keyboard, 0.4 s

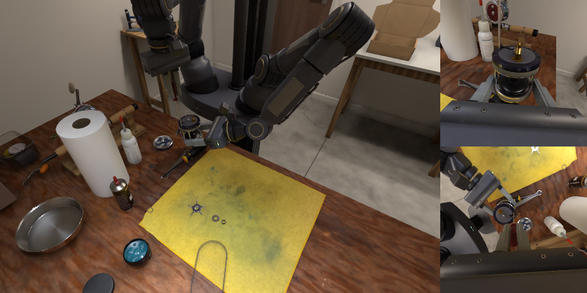R -126 353 587, 8 100 -2, -80 5 -60, 11. L -89 522 606, -91 34 25, 27 0 96, 69. Base. Camera 594, 0 69 73, 100 0 0

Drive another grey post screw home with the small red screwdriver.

R> a2 r4 s1 i3 e32 x11 L> x10
